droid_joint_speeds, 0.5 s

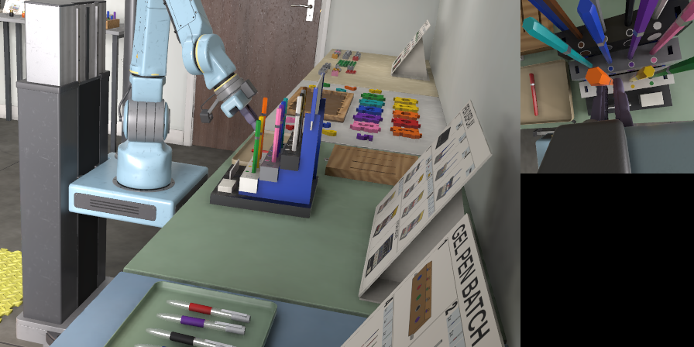R joints 70 0 23 131 53 41 -109, 404 -218 146, 68 3 -73, 4 -100 0, 8. Torso joints 330. Base. Camera 667 -1573 494, -17 93 -31, 97 21 9

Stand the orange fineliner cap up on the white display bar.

[-0.01, 0.04, 0.00, 0.03, 0.09, -0.06, -0.07, 0.99, 0.000, 0.000, 0.000, 0.000]
